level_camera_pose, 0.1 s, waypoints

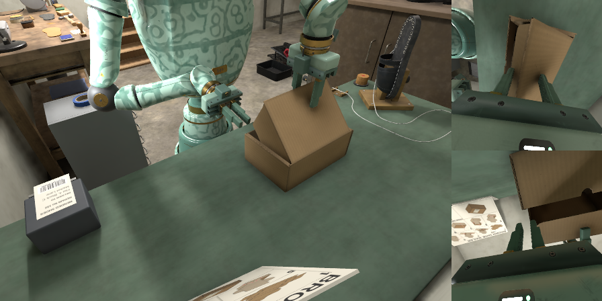R 27 377 591, 57 21 -79, 81 0 58, 16. L 187 321 603, -2 100 4, 56 5 -83, 51. Base. Camera 502, -3 63 78, 100 5 0
R507594398557521421581500558016 L547580401498600504556505417051 B500500500

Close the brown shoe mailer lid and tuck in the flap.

R493589385557521420581501558038 L546584403503600498556497417050
